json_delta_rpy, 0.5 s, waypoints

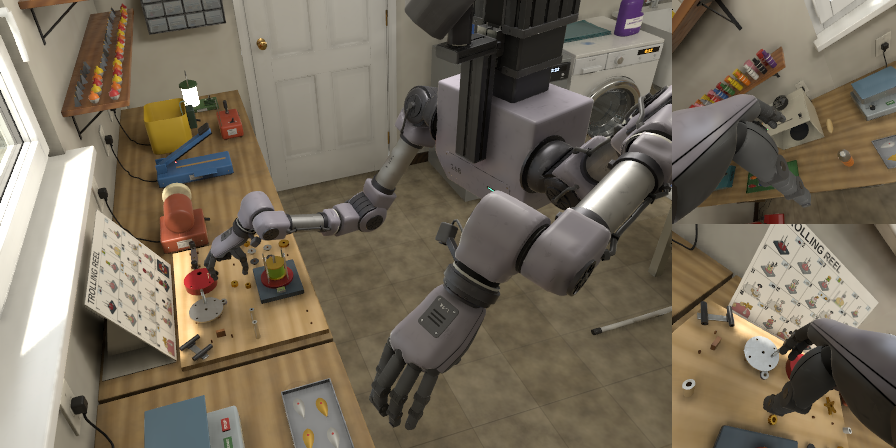R 583 -406 141, 1 -2 -100, 90 -43 1, 66, tips 15 6 125, 24 87 126, 5 87 125, -11 40 66, -27 38 59. L 592 425 556, 0 0 -100, -100 0 0, 96, tips 15 12 123, 26 -105 124, 5 -106 125, -16 -106 122, -40 -102 103. Base. Camera 881 769 1127, -39 -71 -59, -85 53 -7

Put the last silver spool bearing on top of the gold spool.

{"right": {"position": {"x": -0.3, "y": -0.2, "z": -0.1}, "thumb": {"thumb_x": -0.1, "thumb_y": -0.2, "thumb_z": 0.0}, "index": {"index_x": -0.2, "index_y": -0.7, "index_z": -0.1}, "middle": {"middle_x": 0.0, "middle_y": 0.2, "middle_z": 0.0}, "ring": {"ring_x": 0.0, "ring_y": -0.2, "ring_z": -0.2}, "little": {"little_x": -0.3, "little_y": -0.1, "little_z": 0.1}}, "base": {"forward": -19.7, "left": -50.6, "turn_left": 4.0}}
